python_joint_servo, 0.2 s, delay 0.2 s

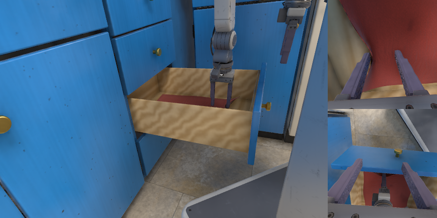R joints 0 79 139 -4 -42 -42, 472 -175 542, 6 5 -100, -70 71 -1, 78. L joints -35 106 67 -19 7 10, 595 -26 356, 3 3 -100, 70 71 4, 48. Torso joints 609. Camera -11 373 742, 85 -23 -48, -33 -94 -12
right.servo_j([0.004, 1.383, 2.424, -0.068, -0.729, -0.730])
right.gripper.move(0.078)
left.servo_j([-0.616, 1.852, 1.164, -0.335, 0.124, 0.171])
left.gripper.move(0.048)
torso.move(0.609)

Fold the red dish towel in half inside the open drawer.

left.servo_j([-0.646, 1.888, 1.118, -0.304, 0.136, 0.170])
left.gripper.move(0.021)
